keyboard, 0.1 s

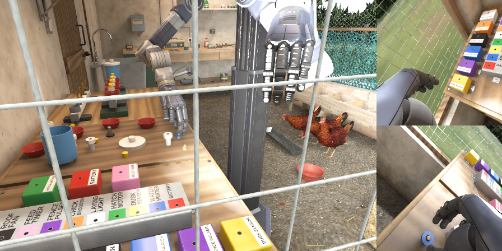R -42 317 778, 0 100 0, 39 0 -92, 34, tips 15 22 124, 24 71 126, 7 71 125, -10 40 66, -22 39 60. L 157 111 450, 0 100 0, 38 0 93, 96, tips 15 12 123, 21 -106 124, 4 -106 125, -13 -107 122, -28 -104 102. Base. Camera 1221, -1 38 93, 100 2 0

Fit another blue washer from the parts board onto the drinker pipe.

R> a1 f7 w1
